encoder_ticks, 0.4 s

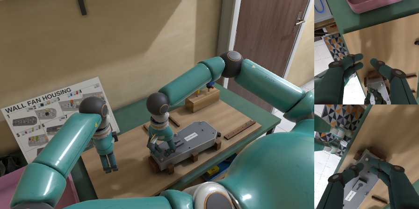R joints 139 19 -87 86 111 -81 59, 388 152 126, 1 -1 -100, 82 58 0, 12, tips 0 -15 145, 12 15 146, -12 14 146. L joints 147 102 -107 119 -69 90 26, 415 337 174, 0 0 -100, 95 -30 0, 16, tips 0 17 146, 12 -16 147, -12 -15 146. Torso joints 381. Base. Camera -51 397 736, 70 -38 -60, -53 -85 -7
3628,2265,1063,3028,3316,1131,2716,12,0,-15,145,12,15,146,-12,14,146,3719,3205,827,3405,1258,3071,2349,16,0,17,146,12,-16,147,-12,-15,146,381,0,0,2048

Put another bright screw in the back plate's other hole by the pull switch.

3626,2413,1058,3205,3317,1148,2741,13,0,-15,145,12,15,146,-12,14,146,3721,3206,828,3405,1259,3073,2349,17,0,17,146,12,-16,147,-12,-16,146,381,0,0,2048
